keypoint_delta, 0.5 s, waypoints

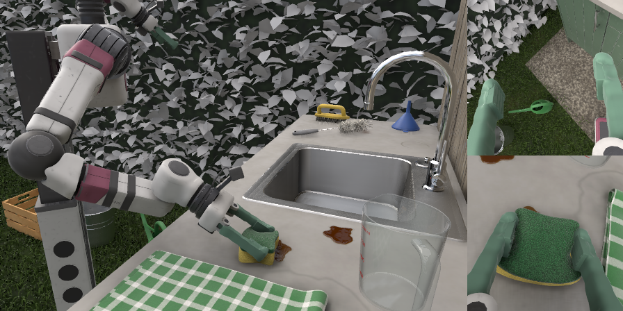R 53 374 581, 83 52 -22, -26 0 -97, 60. L -249 25 1376, 57 66 50, 57 12 -81, 100. Camera 1311, 0 33 95, 100 0 0

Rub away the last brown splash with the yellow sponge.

R550504490501502508499502496 L504500498500500500500499500
